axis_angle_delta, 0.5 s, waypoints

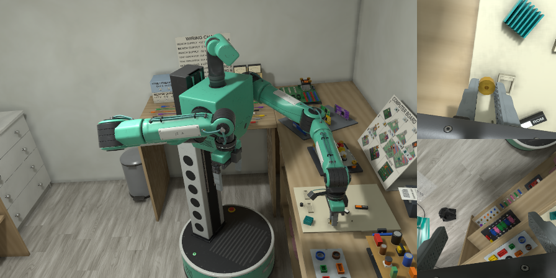R 383 -455 358, 0 0 -100, 0 100 0, 110. L 660 -170 43, 1 0 -100, -50 87 -1, 22. Base. Camera 932 -1242 1085, -53 68 -51, 82 56 -11

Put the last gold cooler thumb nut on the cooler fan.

right position: 0.0 0.0 0.0
left position: -4.0 8.0 8.4; rotation: 0.01 0.03 1.00 10.0; gripper: 1.7
base: 0.0 0.0 0.0
